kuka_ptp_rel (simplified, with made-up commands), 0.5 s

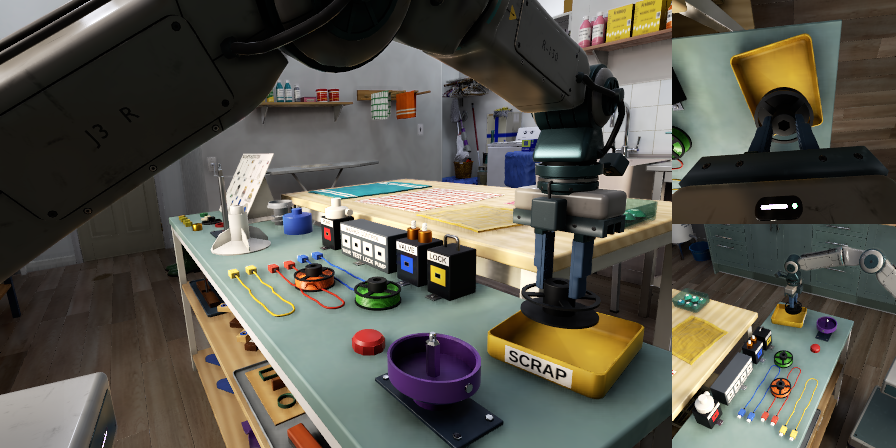R joints 11 54 30 59 -25 73 -172, 718 39 106, 0 0 -100, 13 -99 0, 32. Torso joints 432. Base. Camera 291 -290 300, 35 91 -21, 93 -37 -6

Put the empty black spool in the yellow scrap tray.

PTP_REL {A1 -0.03, A2 0.59, A3 -0.19, A4 0.67, A5 -0.24, A6 -1.21, A7 0.26}
GRIP(0.1)
